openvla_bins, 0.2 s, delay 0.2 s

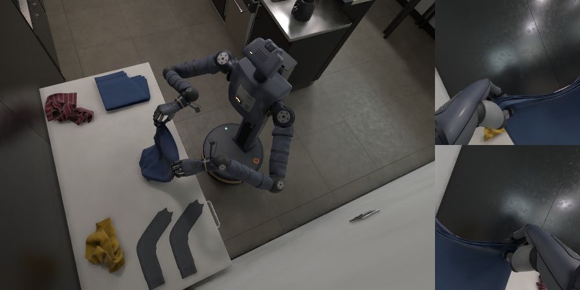R -283 -93 1268, -49 78 39, -63 -2 -77, 0, tips 16 49 121, 24 60 126, 5 57 125, -13 52 122, -27 54 109. L -197 98 1193, -76 19 62, 64 2 77, 0, tips 17 -44 122, 21 -59 126, 4 -58 124, -13 -53 122, -27 -54 109. Base. Camera 2252, 11 -41 -90

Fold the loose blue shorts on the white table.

137 128 140 133 135 125 0 128 128 128 128 128 128 128 128 128 128 128 128 128 128 128 137 129 141 132 135 125 0 128 128 128 128 128 128 128 128 128 128 128 128 128 128 128 128 128 128
